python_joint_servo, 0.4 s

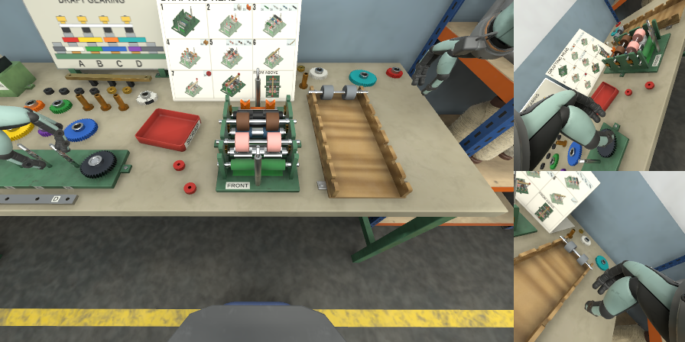R joints 62 68 -15 94 96 -107 60, 608 -363 192, -1 0 -100, 100 0 -1, 22, tips 12 22 104, 18 57 106, 4 57 105. L joints 114 124 -92 132 120 -62 24, 412 346 191, 0 0 -100, -91 42 0, 27, tips 13 -20 104, 18 -59 105, 3 -59 106. Torso joints 160. Base. Head 0 42. Camera 197 0 460, 56 0 -83, 0 -100 0
right.servo_j([1.076, 1.187, -0.264, 1.634, 1.676, -1.865, 1.044])
right.gripper.move(0.022)
right.move_thumb(0.012, 0.022, 0.104)
right.move_index(0.018, 0.057, 0.106)
right.move_middle(0.004, 0.057, 0.105)
left.servo_j([1.986, 2.163, -1.602, 2.310, 2.101, -1.079, 0.419])
left.gripper.move(0.027)
left.move_thumb(0.013, -0.020, 0.104)
left.move_index(0.018, -0.059, 0.105)
left.move_middle(0.003, -0.059, 0.106)
torso.move(0.160)
base.move(0.000, 0.000, 0.000)
head.move(0.002, 0.734)

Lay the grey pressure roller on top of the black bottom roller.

right.servo_j([1.087, 1.175, -0.274, 1.620, 1.668, -1.867, 1.041])
left.servo_j([1.982, 2.152, -1.609, 2.296, 2.100, -1.073, 0.411])
left.move_index(0.018, -0.060, 0.105)
base.move(0.048, 0.025, 0.000)
head.move(0.000, 0.732)
